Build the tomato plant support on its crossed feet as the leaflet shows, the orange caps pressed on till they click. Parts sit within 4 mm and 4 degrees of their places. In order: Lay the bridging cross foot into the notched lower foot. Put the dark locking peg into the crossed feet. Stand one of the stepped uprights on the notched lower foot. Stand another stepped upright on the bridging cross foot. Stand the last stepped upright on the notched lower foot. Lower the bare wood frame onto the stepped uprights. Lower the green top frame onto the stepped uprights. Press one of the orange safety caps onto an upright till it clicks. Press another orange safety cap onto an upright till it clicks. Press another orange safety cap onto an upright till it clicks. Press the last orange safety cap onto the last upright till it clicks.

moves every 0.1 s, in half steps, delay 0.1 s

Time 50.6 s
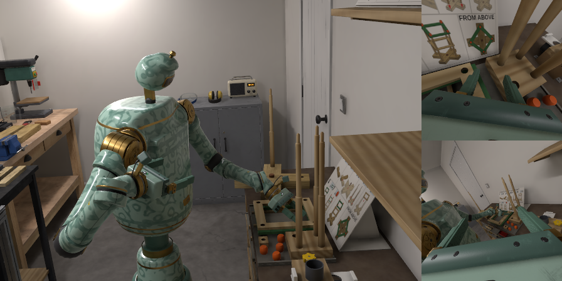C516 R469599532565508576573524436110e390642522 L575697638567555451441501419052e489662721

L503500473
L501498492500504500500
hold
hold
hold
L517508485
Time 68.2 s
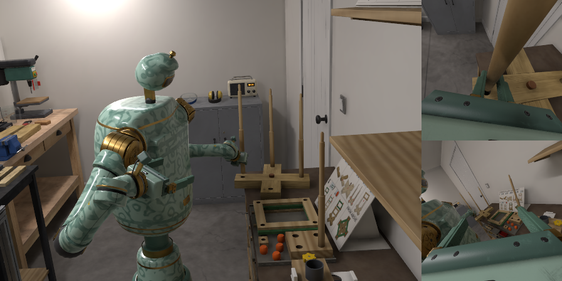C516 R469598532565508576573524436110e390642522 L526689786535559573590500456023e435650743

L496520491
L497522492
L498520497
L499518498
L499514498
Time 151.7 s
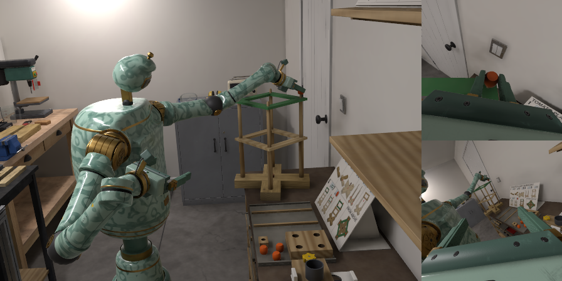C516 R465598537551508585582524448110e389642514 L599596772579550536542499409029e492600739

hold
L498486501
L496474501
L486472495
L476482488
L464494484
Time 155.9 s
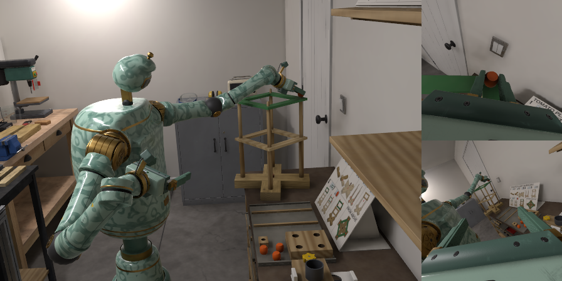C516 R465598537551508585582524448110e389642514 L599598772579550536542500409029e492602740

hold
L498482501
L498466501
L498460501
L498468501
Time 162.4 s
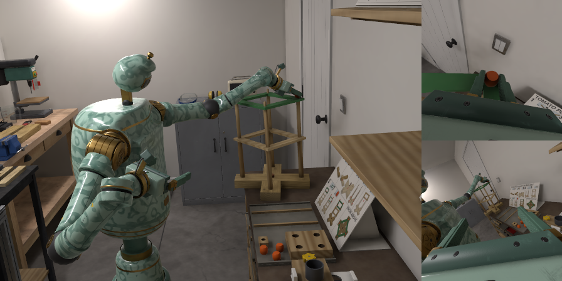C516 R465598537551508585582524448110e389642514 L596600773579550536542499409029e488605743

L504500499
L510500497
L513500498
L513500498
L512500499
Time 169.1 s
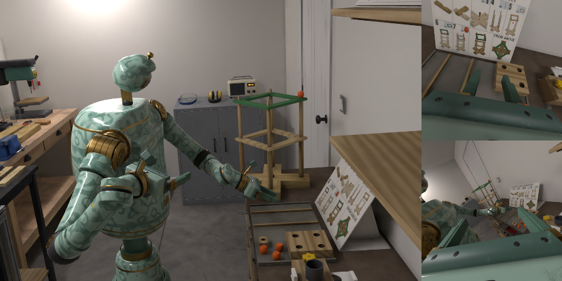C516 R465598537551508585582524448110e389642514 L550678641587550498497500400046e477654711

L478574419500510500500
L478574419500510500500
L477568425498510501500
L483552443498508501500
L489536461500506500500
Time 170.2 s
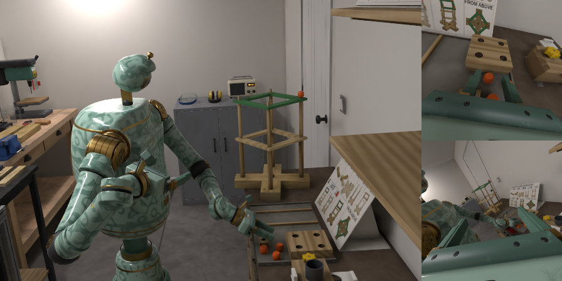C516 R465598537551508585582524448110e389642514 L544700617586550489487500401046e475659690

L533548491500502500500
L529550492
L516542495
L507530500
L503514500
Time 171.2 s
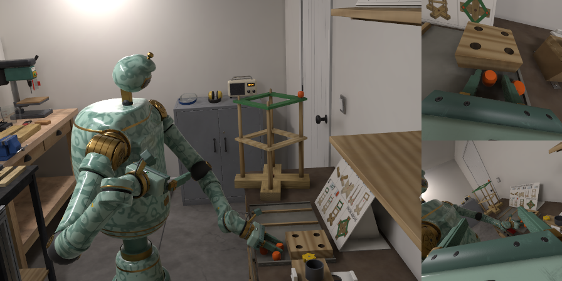C516 R465598537551508585582524448110e389642514 L551714615586550488487499401030e476657681

L500500500500500500490
L500494500500500500490
L500472503500500500490
L500446507
L502424530500496500500
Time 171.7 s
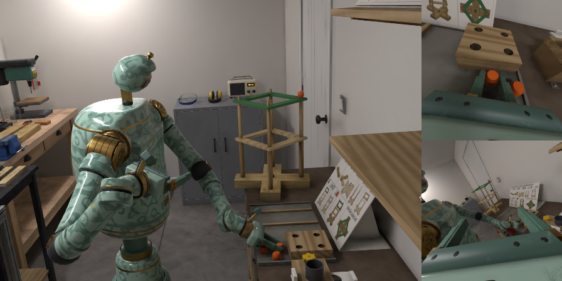C516 R465599537551508585582524448110e389642514 L551712615586550488487500401028e476657683

L502412553500494500500
L502410570500492500500e509492577
L504412576502492499500
L505414578502492499500
L503414579500490500500
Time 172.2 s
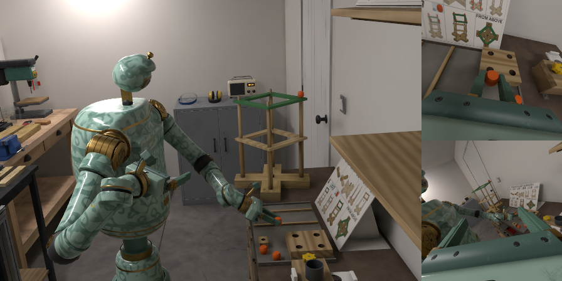C516 R465598537551508585582524448110e389642514 L551690628586551492491500400028e479655700

L505414581499490498500
L506416582502490499500
L506418582502490499500
L507418581500490500500
L509418583500488500500
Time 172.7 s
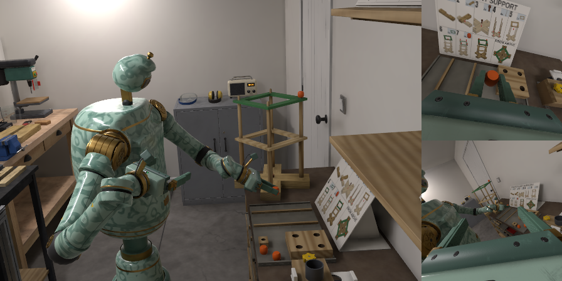C516 R465598537551508585582524448110e389642514 L552667649586550498498500400028e478652716

L510418585500488500500
L511420583500488500500
L514420584502488499500
L517420584502486499500
L520420585500486500500e512460536
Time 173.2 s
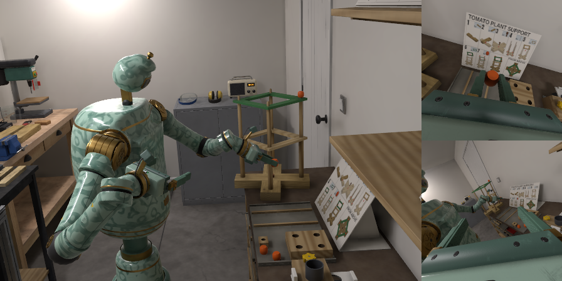C516 R465598537551508585582524448110e389642514 L555646671586550507508500400028e479645728

L521422583500484500500
L524422584500484500500
L529424583500482500500
L533426585500482500500
L533426585500480500500
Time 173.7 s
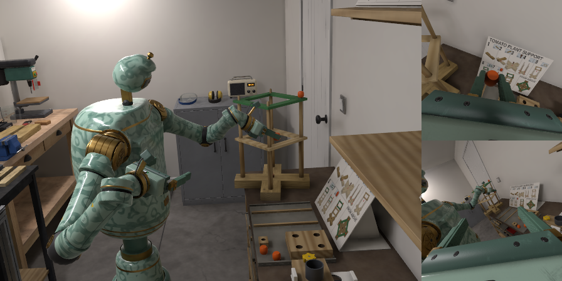C516 R465598537551508585582524448110e389642514 L561625693584550518522499402028e482634736

L531426586503478500500
L528426586503478500500
L524426587500478500500
L516430593499478498500
L509438597502478499500
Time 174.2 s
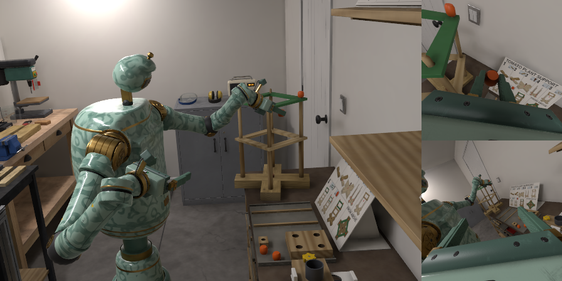C516 R465598537551508585582524448110e389642514 L569604718578551536542500409028e487621739

L504448604502476499500
L499456607500476500500
L495464612500478500500
L492474615502480499500
L488484615502480499500
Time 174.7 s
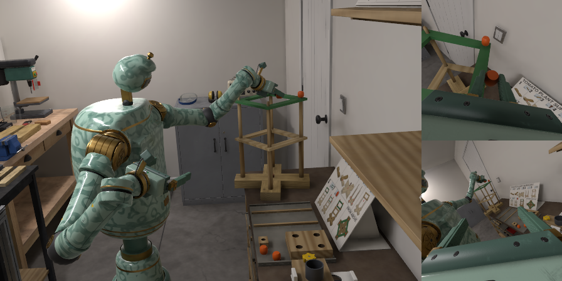C516 R465599537551508585582524448110e389642514 L569592744570551550558500418028e486614744

L486488617500478500500
L486494617500478500500
L485498615502480499500
L484504613502482499500
L482506615500482500500
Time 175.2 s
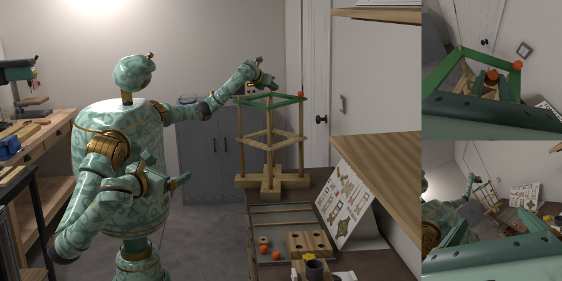C516 R465599537551508585582524448110e389642514 L566590774560551562572500431028e479608752

L483508612500482500500
L484510603503482500500
L488510578503486500500
L491506551500492500500
L496502525500496500500
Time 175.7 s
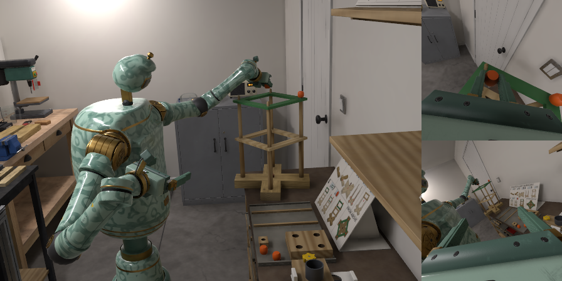C516 R465598537551508585582524448110e389642514 L561593803549551571583500443028e475604756

L499500508
hold
L500500500
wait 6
L499500498
hold
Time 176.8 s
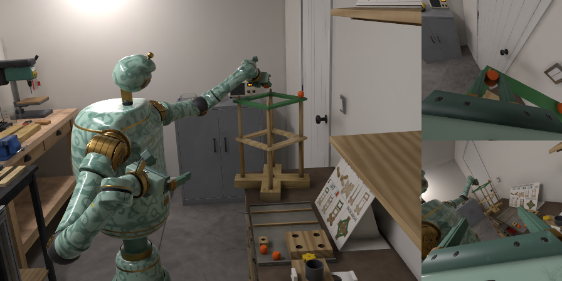C516 R465598537551508585582524448110e389642514 L561593806548551572583500444028e475604756

hold
hold
L511498519
L522500536
L529502543502500499500
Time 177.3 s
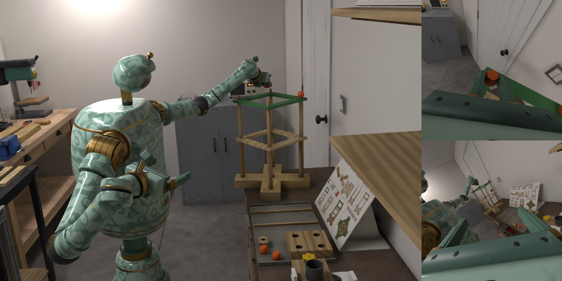C516 R465598537551508585582523448110e389642514 L563593808548551572583500444028e476604755

L528506542
L517512527
L506520508
L498526501
L497528500
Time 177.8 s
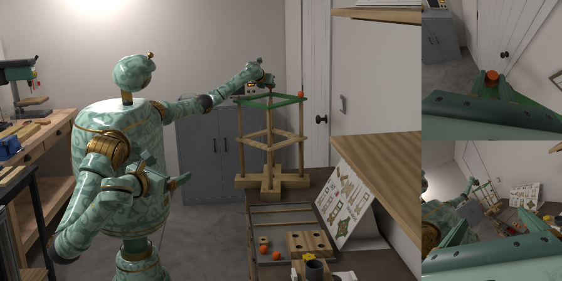C516 R465598537551508585582524448110e389642514 L567597815548550572583500445028e480601752

L500524500
L502520503
L502516503
L504520505
L505522506
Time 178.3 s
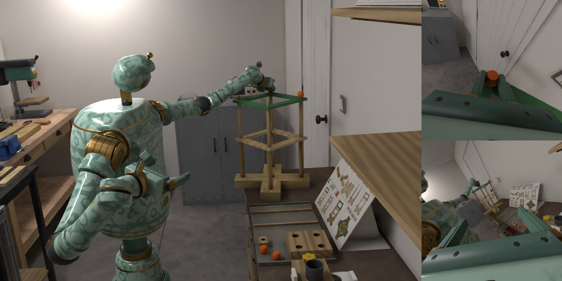C516 R465599536551508585582523448110e389642514 L567600815549549573583499445028e478603753

hold
hold
L500512503
L499506498
L500502500
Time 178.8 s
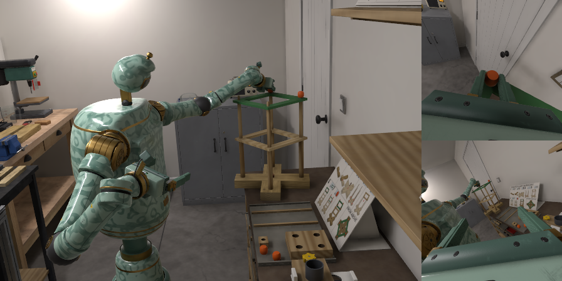C516 R465599537551508585582524448110e389642514 L567600815549549573583499445028e478604754

L498500501
L497498500
L497496500
L498494501
L497492500
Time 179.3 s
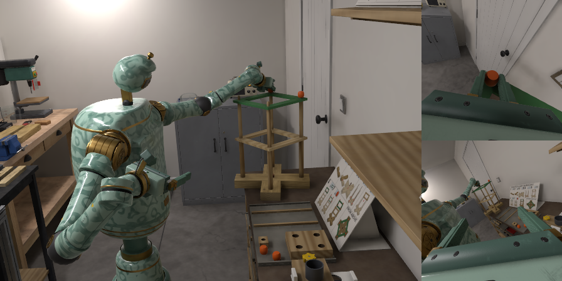C516 R465598537551508585582524448110e389642514 L567600815548550572583499445028e479603753

hold
hold
hold
L498500501
L497504500501500502518
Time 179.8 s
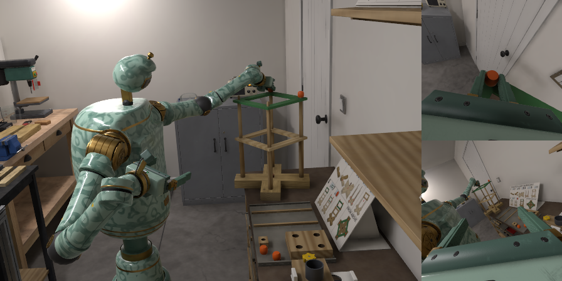C516 R465598537551508585582524448110e389642514 L567600815548550572583499445028e479603753

L497504500
hold
hold
L500496497
L494474492
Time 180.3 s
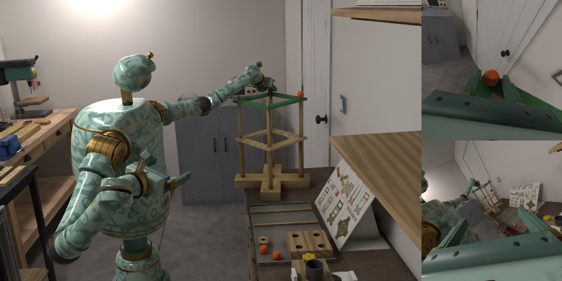C516 R465598537551508585582524448110e389642514 L567600815548550572583500445046e478603753

L490450483
L482438461500504500500
L476438436498508501500
L473448416498514501500
L480460401498522501500
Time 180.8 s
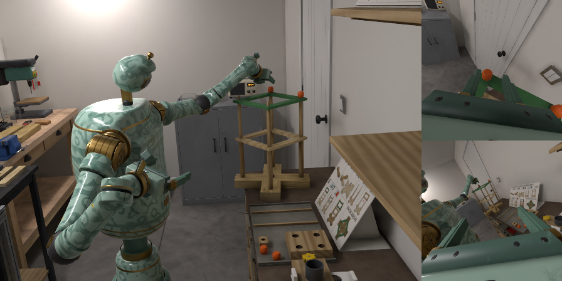C516 R465598537551508585582524448110e389642514 L563587804551550570581500441046e478602754

L484472393497524502500
L487480388497526502500
L491490383497526502500
L493496382497526502500
L497502384497524502500
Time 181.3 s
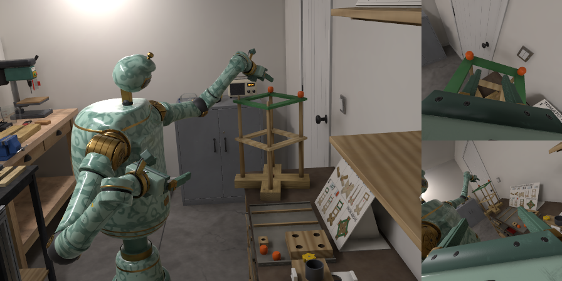C516 R465598537551508585582524448110e389642514 L559581772566552555564500423046e476606755

L499508384497524502500
L503518382497524502500
L504524383498524501500
L505528385500522503500
L505534385498522504500e528524467
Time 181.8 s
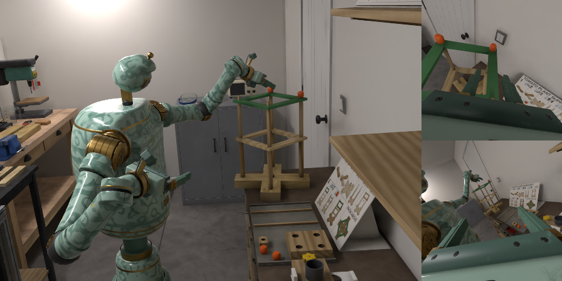C516 R465598537551508585582524448110e389642514 L560585745574553541548500412046e479609752

L506538386497520502500
L506542389498520501500
L504544393498520501500
L500548396498520501500
L499552397498520501500e517534463
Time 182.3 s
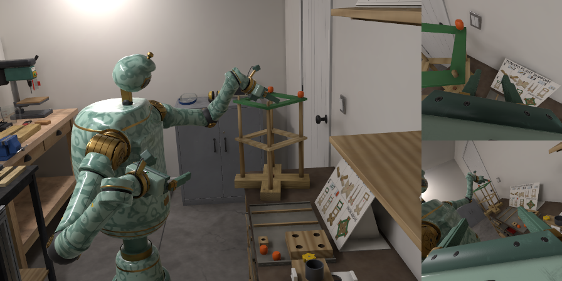C516 R465598537551508585582524448110e389642514 L561595715580555526532500405046e486615743

L497554398500520503500e516538461
L496556399500520503500e513538461
L491558400498520501500
L486562403498520501500
L483564406498520501500
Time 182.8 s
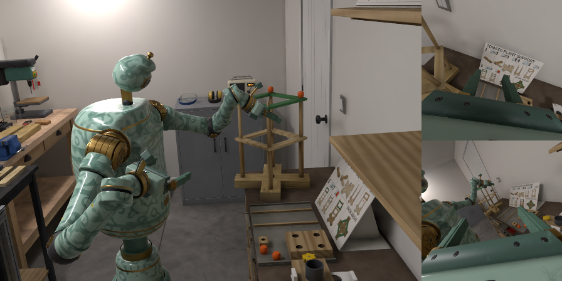C516 R465598537551508585582524448110e389642514 L560611688582556512514500401046e490624733

L483566409498520501500
L481568410498522501500
L478572412500522503500
L476572416501520502500e490542470
L476574416500520500500e486542471
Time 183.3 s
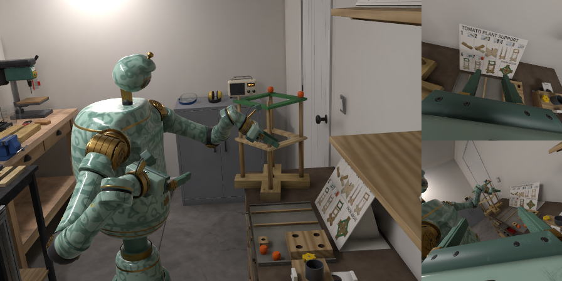C516 R465599537551508585582524448110e389642514 L555631662582557495494500400046e489636723

L475578419498520501500
L476580423498518501500
L474582424500518500500
L476582423500520500500
L476584426498520501500
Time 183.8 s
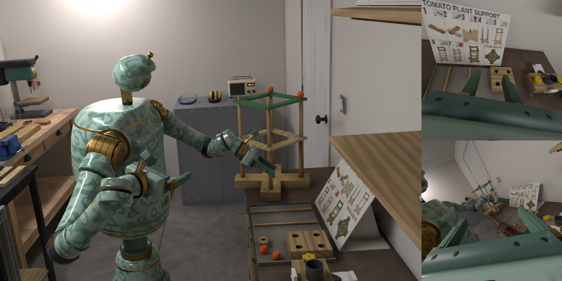C516 R465598537551508585582524448110e389642514 L549651643580557483479500402046e485644718

L477584428498518501500
L476586431500518500500
L476586431501518502500
L478586432501518502500
L480588433500518500500
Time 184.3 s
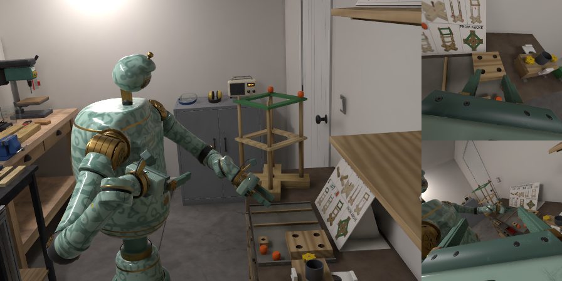C516 R465598537551508585582524448110e389642514 L543674624576558470463500407046e482650710

L479590434498516501500
L480588435498516501500
L482582441500516500500
L487564455500512500500
L490542470500508500500
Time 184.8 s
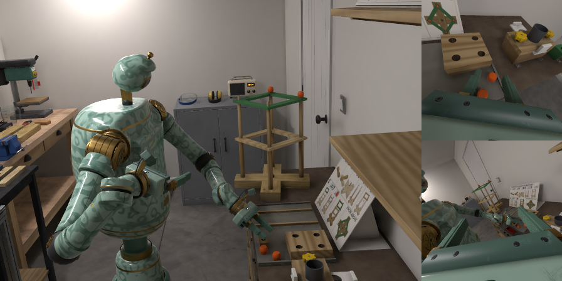C516 R465599537551508585582524448110e389642514 L538697607570558459450500413046e480654699

L495520486
L499506496
L500500500
hold
hold
hold
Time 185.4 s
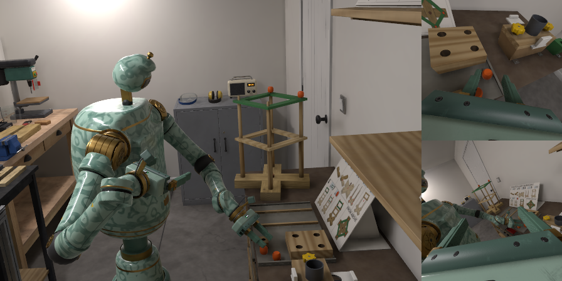C516 R465598537551508585582524448110e389642514 L538701604569558458448500415046e479655695

hold
hold
L500500503
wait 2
L500498500
L504500499
L518514494
L531532488501502502500
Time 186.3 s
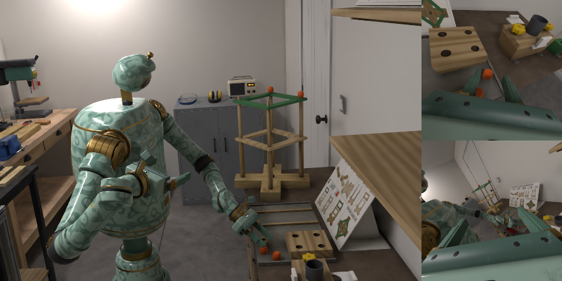C516 R465598537551508585582524448110e389642514 L538701605569558458448500415046e480655696

L537542486
L535544487
L521538492
L509530496
L502518499
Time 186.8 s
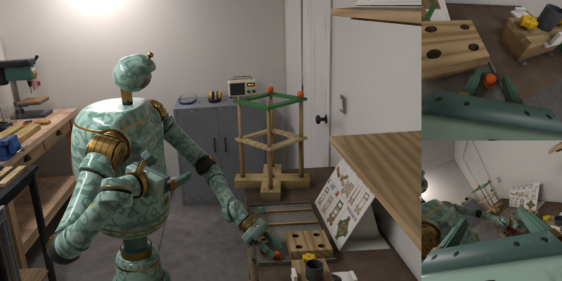C516 R465599537551508585582524448110e389642514 L546711601569559457447500415046e481653687

hold
hold
L498498501500500500460
L498498501500500500460
L500500500500500500472
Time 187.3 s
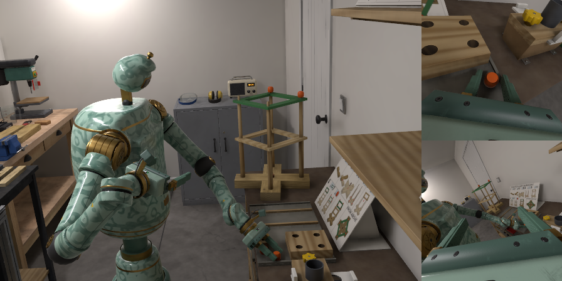C516 R465599537551508585582524448110e389642514 L546713601569559457447500415028e480654685

hold
L500494500
L500472503
L503446510500498500500
L503426535500492500500
L502418560500486500500
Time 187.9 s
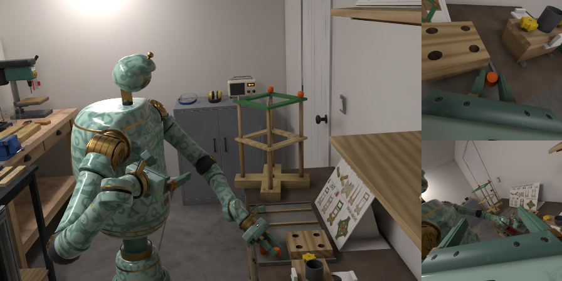C516 R465599537551508585582524448110e389642514 L547707602569559458448500415028e482653689

L504416576500480500500
L506418582500478500500
L505420585500478500500
L505420588500478500500
L505422588500478500500
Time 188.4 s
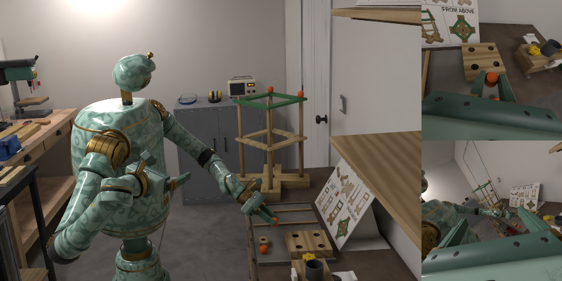C516 R465599537551508585582524448110e389642514 L547684623575559470464499407028e482650709

L505424588500478500500
L506424590502478499500
L505424591502478499500
L505426591500478500500
L505426591500476500500
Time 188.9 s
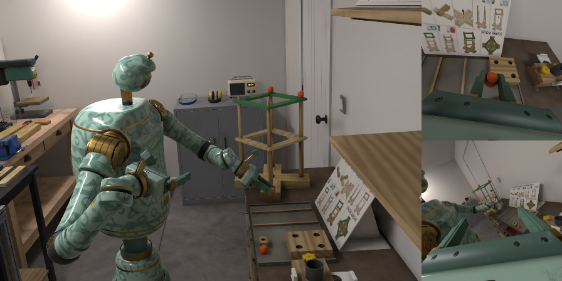C516 R465598537551508585582524448110e389642514 L548665644579559484480500402028e481647720

L505424591500476500500
L505424591500476500500
L505426591501476502500
L505426591501478502500
L505426591500478500500e502478526
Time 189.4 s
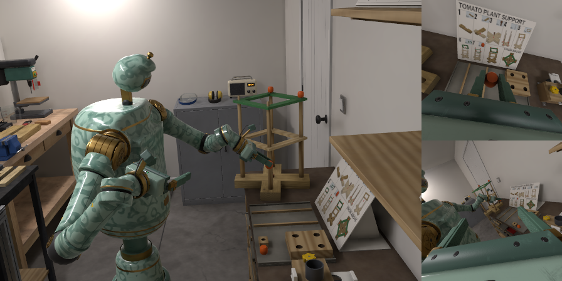C516 R465598537551508585582524448110e389642514 L549643670580559501501500400028e481640731

L503426592500478500500e502474526
L503426592500478500500
L503426592500478500500
L501428593500480500500
L500428592501482502500
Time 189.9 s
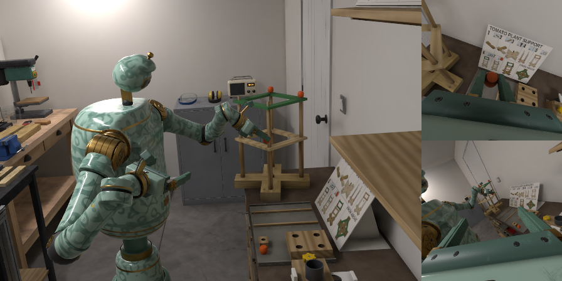C516 R465598537551508585582524448110e389642514 L549624693579559516520499402028e481630740

L499428593501482502500
L497428591502484499500
L497430591502484499500e484458536
L496432592500486500500
L495434591500488500500
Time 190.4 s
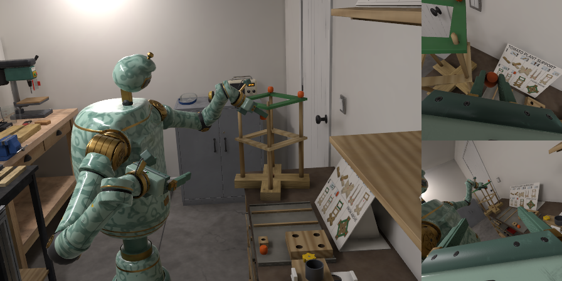C516 R465598537551508585582524448110e389642514 L549607715576559526533500406028e478620749

L493438585502488499500
L496452565
L496468542500494500500
L498482521
L499494508e502502499
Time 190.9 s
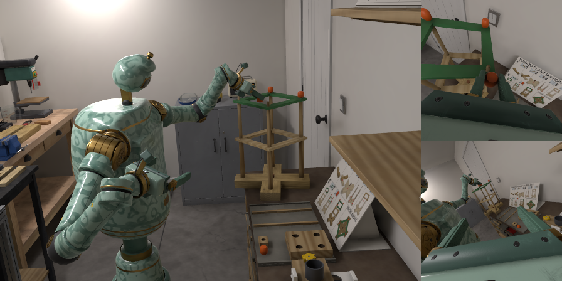C516 R465598537551508585582524448110e389642514 L547593734574559533541500409028e473611756

L500498503
hold
hold
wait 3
L499500498
hold
